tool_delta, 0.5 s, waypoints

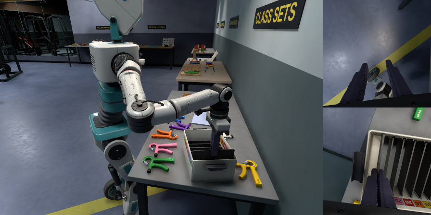R 211 470 607, 0 100 0, -3 0 100, 3. L -212 399 1551, 0 100 0, 99 0 -17, 40. Base. Camera 606, 0 40 92, 100 1 0

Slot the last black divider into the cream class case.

R501500563500500500497 L500500500 B500500500
